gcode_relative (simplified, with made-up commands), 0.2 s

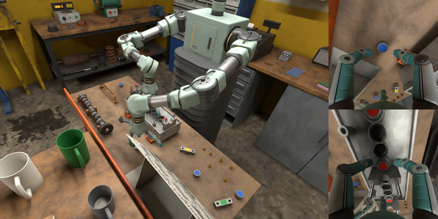R 418 -53 124, 2 1 -100, -78 62 -2, 106, tips 0 -36 146, 31 18 146, -98 56 127. L 588 105 71, -1 0 -100, -46 -89 0, 106, tips 0 35 147, 31 -18 146, -97 -56 127. Base. Camera 885 609 780, -50 -57 -65, -77 63 5

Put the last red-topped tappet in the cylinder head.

T1 G91 G1 X-3.2 Y-7.1 Z32.9 A0.0 B0.1 C2.0 S107.2
T2 G91 G1 X0.0 Y0.0 Z0.0 A0.0 B0.0 C0.0 S107.1
